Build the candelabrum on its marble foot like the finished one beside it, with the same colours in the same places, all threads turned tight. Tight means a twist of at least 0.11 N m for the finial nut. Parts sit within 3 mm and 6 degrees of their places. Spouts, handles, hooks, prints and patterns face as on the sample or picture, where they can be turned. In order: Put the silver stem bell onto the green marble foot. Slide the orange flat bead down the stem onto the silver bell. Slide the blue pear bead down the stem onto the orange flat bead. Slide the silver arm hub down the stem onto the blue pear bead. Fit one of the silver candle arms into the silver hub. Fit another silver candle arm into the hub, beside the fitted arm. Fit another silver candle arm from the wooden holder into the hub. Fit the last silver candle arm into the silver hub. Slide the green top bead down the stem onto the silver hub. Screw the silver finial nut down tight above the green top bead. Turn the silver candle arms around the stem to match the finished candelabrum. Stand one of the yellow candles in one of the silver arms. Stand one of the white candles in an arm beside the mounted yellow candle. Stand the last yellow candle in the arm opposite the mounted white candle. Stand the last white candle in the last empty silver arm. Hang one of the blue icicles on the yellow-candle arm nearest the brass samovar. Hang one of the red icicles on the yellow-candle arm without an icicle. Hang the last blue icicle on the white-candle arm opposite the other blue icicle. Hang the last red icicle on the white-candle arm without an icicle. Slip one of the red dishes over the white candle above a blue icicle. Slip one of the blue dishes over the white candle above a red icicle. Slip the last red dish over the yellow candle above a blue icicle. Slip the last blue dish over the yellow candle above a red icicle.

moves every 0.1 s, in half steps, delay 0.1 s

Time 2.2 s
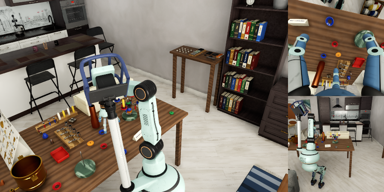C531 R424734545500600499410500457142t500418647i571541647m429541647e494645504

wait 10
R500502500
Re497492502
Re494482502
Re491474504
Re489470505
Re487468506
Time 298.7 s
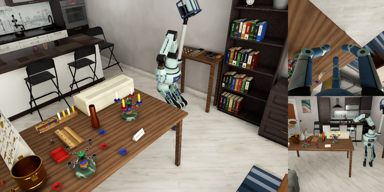C531 R533745719500600500582500443035t500474647i522513647m478513647e563651794

B444494534
B447494532
B451495530
B453495529
B457496526
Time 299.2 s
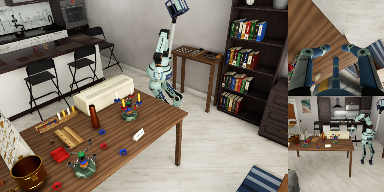C531 R525745734500600500589500455035t500474647i522513647m478513647e544651813

B461496524
B464496522
B468497520
B472498517
B476498515
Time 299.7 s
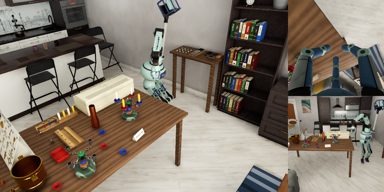C531 R520745743500600500593500462035t500474647i522513647m478513647e532651823

B479498513
B483498510
B488499507
B493500504
hold
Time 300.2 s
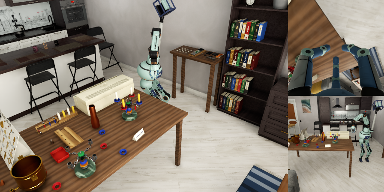C531 R517745746500600500594500466035t500474647i522513647m478513647e527651826

hold
hold
hold
hold
hold
B497500503
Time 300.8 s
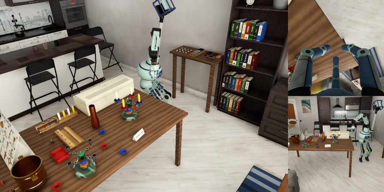C531 R517745747500600500594500466035t500474647i522513647m478513647e527651827

B492500506
B488500510
B483500513
B479499516
B475499520
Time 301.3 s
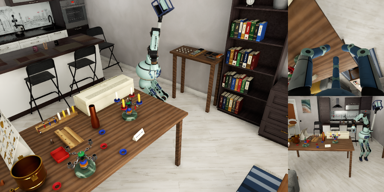C531 R517745749500600500595500469035t500474647i522513647m478513647e524651829

B471499524
B466499527
B463498529
B459498533
B456498536
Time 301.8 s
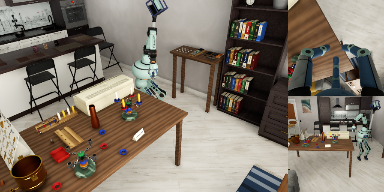C531 R514745756500600500597500477035t500474647i522513647m478513647e515651837

B452498539
B448497541
B445497543
B443497545
B440497548
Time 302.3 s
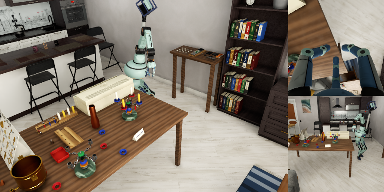C531 R509745767500600500600500492035t500474647i522513647m478513647e498651847

B438496550
B435496552
B432496554
B431495556
B429495557
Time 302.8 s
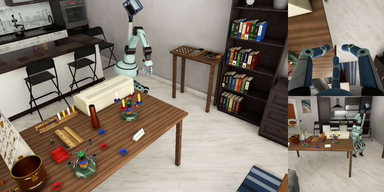C531 R501745780500600500599500511035t500474647i522513647m478513647e474651856

B428495558
B426495559
B426495559
B424495561
B424495561
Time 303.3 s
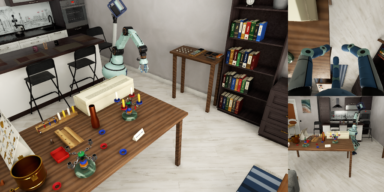C531 R488745793500600500594500533035t500474647i522513647m478513647e445651861

B424495561
B425495560
B425494560
B426495559
B426495559
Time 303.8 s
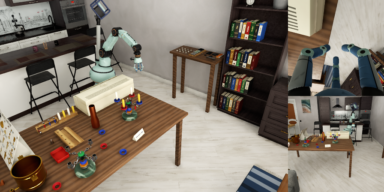C531 R472745803500600500584500554035t500474647i522513647m478513647e415651859

B427495559
B430495556
B432496554
B434496553
B435496553
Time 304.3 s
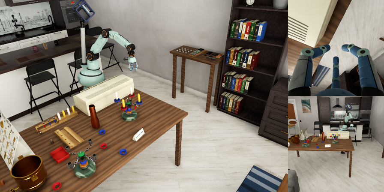C531 R455745808500600500571500570035t500474647i522513647m478513647e387651851

B437496551
B440497548
B443497545
B446497543
B449497541
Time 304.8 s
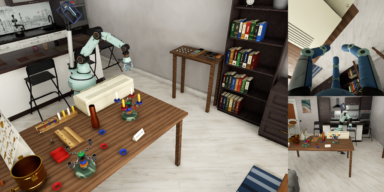C531 R440745810500600500557500583035t500474647i522513647m478513647e365651840

B452498539
B456498535
B460498532
B464498529
B468499525
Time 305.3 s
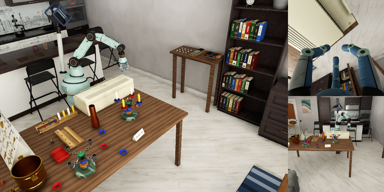C531 R428745810500600500543500590035t500474647i522513647m478513647e348651827

B472499522
B476500520
B480500517
B484500513
B489499508
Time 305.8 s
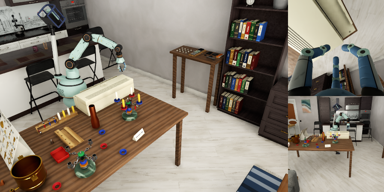C531 R422745809500600500537500593035t500474647i522513647m478513647e342651821

B493500505
hold
hold
hold
hold
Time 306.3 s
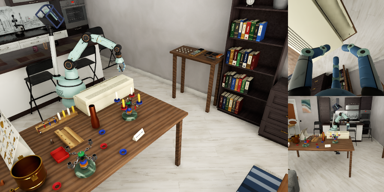C531 R420745809500600500535500594035t500474647i522513647m478513647e341651819

hold
hold
hold
B499500499
B496498494
B489494485
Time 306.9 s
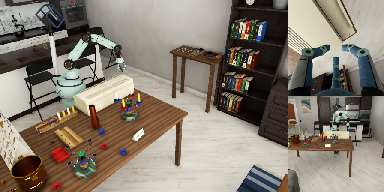C531 R420745808500600500535500594035t500474647i522513647m478513647e341651819

B480490475
B471487464
B464484455
B457481446
B451479439
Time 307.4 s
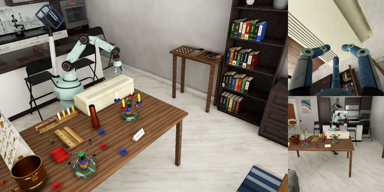C531 R416745781500600500545500589035t500474647i522513647m478513647e338651800

B447477434
B443476429
B439475423
B437474421
B435474419
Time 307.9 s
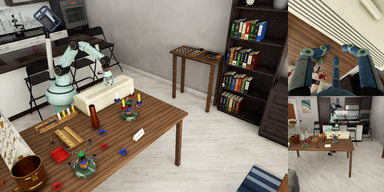C531 R391745710500600500569500573035t500474647i522513647m478513647e319651746

B436474421
B437474422
B439475424
B443477428
B446478433
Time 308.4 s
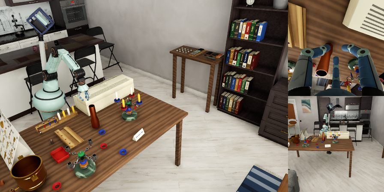C531 R350745653500600501585500552035t500474647i522513647m478513647e294651711

B451479439
B458481447
B465484455
B472488464
B480491474
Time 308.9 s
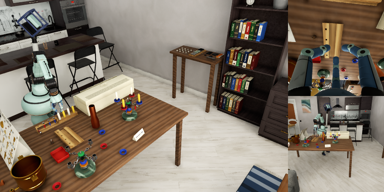C531 R306745616500600501595499532035t500474647i522513647m478513647e264651685

B488494485
hold
hold
hold
hold
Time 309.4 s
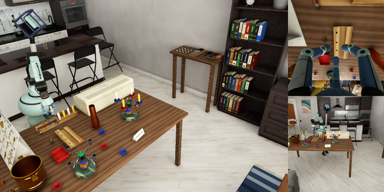C531 R294745609500600500596500527035t500474647i522513647m478513647e256651680

hold
hold
hold
R499502498
R498516489500496500500
R496536479500492500500
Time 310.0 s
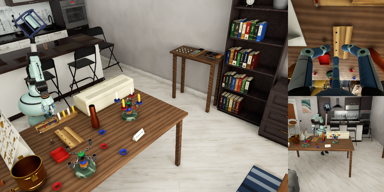C531 R294745609500600500596500527035t500474647i522513647m478513647e256651680

R493560464500488500500
R491576453500482500500
R491584449500480500500
R491586449498482501500
R491588449497482499500
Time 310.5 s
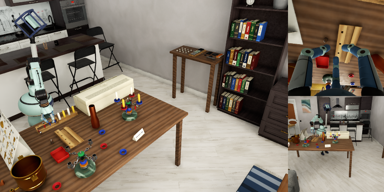C531 R293761599500600501592500540035t500474647i522513647m478513647e259661668

R491586449499480498500
R489580450500482500500
R491574456498484501500
R494556468497488499500
R496536479499492498500
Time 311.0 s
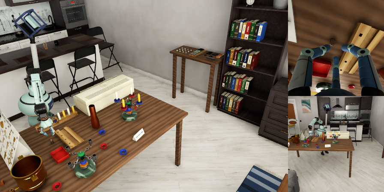C531 R290784585499600501584500554035t500474647i522513647m478513647e260680655

R498516489
hold
R500500500
hold
R500504500
R497518499
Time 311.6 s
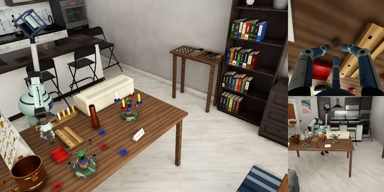C531 R290788583500600500582500557035t500474647i522513647m478513647e260685652

R497534499
R497548499
R500552500
R500546500
R500532500
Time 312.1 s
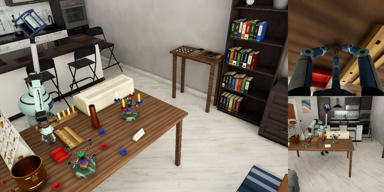C531 R290798582500600501582500557035t500474647i522513647m478513647e261690650

R500516500
hold
hold
Rt500506500i495497500m505497500
hold
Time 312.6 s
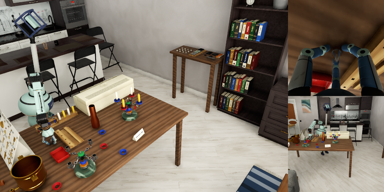C531 R290802582500600500582500557034t500475647i522513647m478512647e261693649

Rt500506500i495497500m505497500
Rt500506500i495497500m505497500
Rt500506500i495497500m505497500
Rt500506499i499499499m501500499
Rt500505497i493496496m507496496
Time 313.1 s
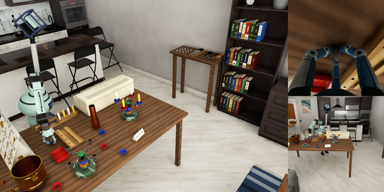C531 R290802582500600500582500557021t500482648i517510648m483510648e261693649

Rt500509494i486492492m513492492
Rt500513493i481489490m518489490
hold
Ri483490491m517491491
hold
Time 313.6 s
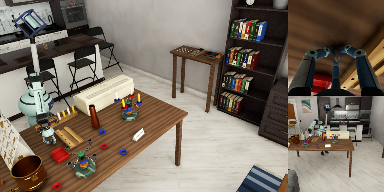C531 R290802582500600500582500557019t500484646i515509647m484509646e261693649

Rt500512494
R500496500500498500500
R501480502500492500500
R505460504498484501500
R512436511498476501500
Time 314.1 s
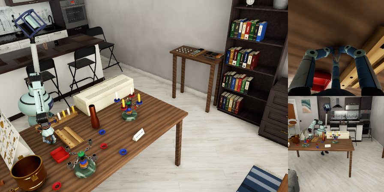C531 R290798583500600500578500562019t500484646i516509647m484509646e261690650

R523418521500468500500
R529412527500466500500
R531412530501464502500
R534412531501464502500
R534412531503464501500
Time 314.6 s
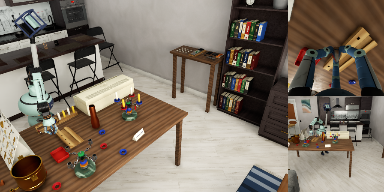C531 R296778589500600499557501582019t500484646i516509647m484509646e262677658

R531414530502464499500
R533412529500464500500
R534414531501464502500
R534414531501464502500
R530418528500468500500i482491490
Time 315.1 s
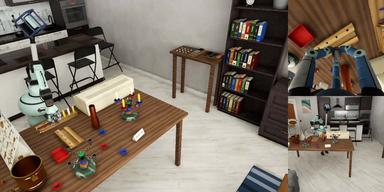C531 R305754597500600500527500596019t500484646i516509647m484509646e263666667

R528426525500470500500
R522444519502476499500
R515464512502486499500
R506484506501494502500
R501494502
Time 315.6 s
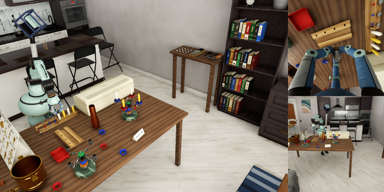C531 R311739603500600500505500600019t500484646i515509647m484509646e263661673

hold
hold
R500500500m518492491 B502501502
B507504509
B515508519
B523512529
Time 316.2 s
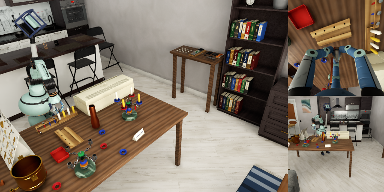C531 R317739607500600500503500600019t500484646i515509647m484509646e268661676

B531517539
B537521548
B543525555
B548528562
B552530568
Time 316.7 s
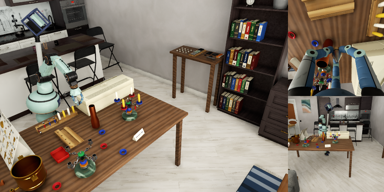C531 R352739636500600500487500599019t500484646i515509647m484509646e289661693

B555533572
B558535575
B559536578
B560536579
B560536579
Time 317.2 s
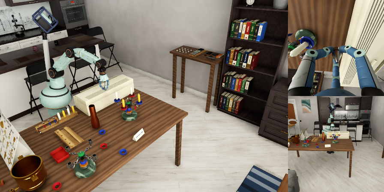C531 R400739698499600500460500591019t500484646i515509647m484509646e322661734

B559535577
B556534574
B553532569
R497498499502500499500 B549529564
B544525557
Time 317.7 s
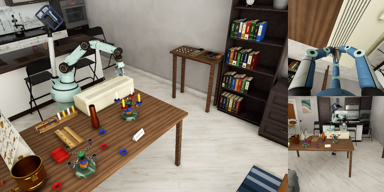C531 R428739770499600500436500577019t500484646i515509647m484509646e344661784

B538521549
B531518541
B525514533
B518509523
B510505512
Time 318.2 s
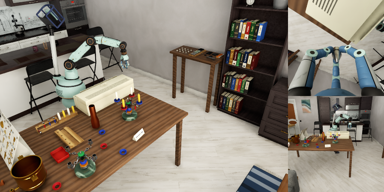C531 R435739815500600500424500565019t500484646i515509647m484509646e350661818

hold
hold
hold
hold
hold
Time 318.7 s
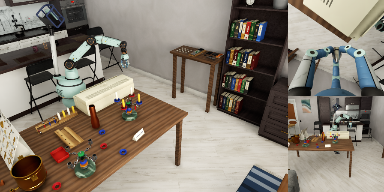C531 R435739817500600500424500565019t500484646i515509647m484509646e351661822

hold
hold
B501500499
B503500497
B508500494
Rt500511495i481492489 B513501490
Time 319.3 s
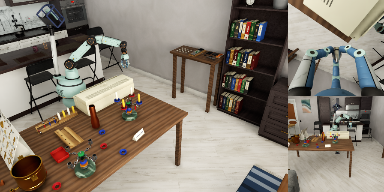C531 R436739817500600500424500565019t500484646i515509647m484509646e351661822

B517501486
B521501483
B526500480
B530500476
B534501473
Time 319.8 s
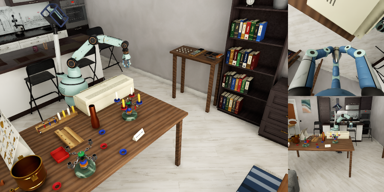C531 R441739817500600500428500570019t500484646i515510646m484509646e356661827

B537501470
B541501467
Ri482491490m519493491 B545501464
B549501461
B553500458
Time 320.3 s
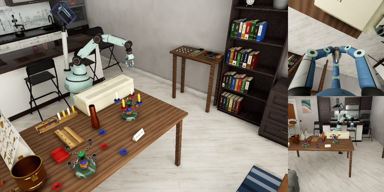C531 R451739817500600500437500578019t500484646i515510646m484509647e367661836

B555500456
B558500454
B560500452
B563500449
B565500448
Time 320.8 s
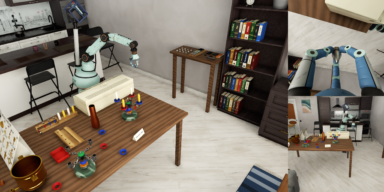C531 R467739813500600500454500589019t500484646i515510646m484509647e390661849

B567500446
B570500444
B572500442
B573499442
B574499442
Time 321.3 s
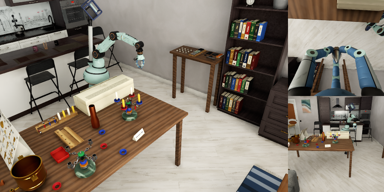C531 R482739807500600500471500596019t500484646i515510646m484509647e410661856

B575499440
B575500440
B575500440
B576499439
B575499440
